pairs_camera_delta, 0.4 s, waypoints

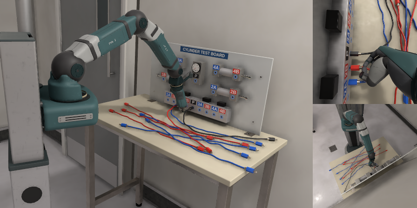R 134 17 1584, 3 40 91, 19 90 -40, 0, tips 18 38 105, 19 52 107, 6 45 62. Base. Camera 1396, 5 -95 -31

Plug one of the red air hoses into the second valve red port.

position x=+4 y=+5 z=+6 rotation rx=-0.1 ry=-0.2 rz=+0.5 grip=+1 thumb thumb_x=+4 thumb_y=+24 thumb_z=-17 index index_x=+6 index_y=-25 index_z=-20 middle middle_x=+0 middle_y=+0 middle_z=+0 | base forward=+1 left=+0 turn_left=+0.0
